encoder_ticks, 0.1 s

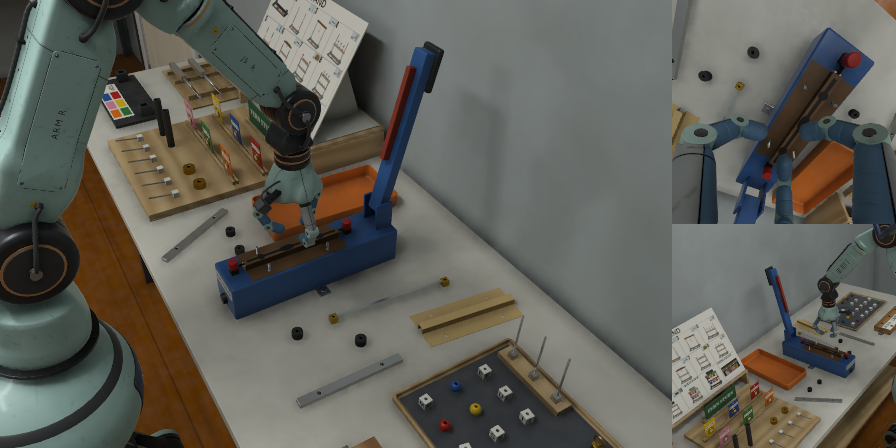R joints -4 13 120 -1 38 -85, 387 30 148, 0 0 -100, 0 100 0, 39, tips 0 -28 133, 24 14 132, -24 14 132. Torso joints 268. Base. Camera 13 -769 863, 39 68 -62, 87 -49 0
1998,2197,3418,2037,2482,1082,39,0,-28,133,24,14,132,-24,14,132,268,0,0,2048

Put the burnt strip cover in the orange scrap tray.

1970,2215,3415,2033,2466,1114,39,0,-28,133,24,14,132,-24,14,133,268,0,0,2048
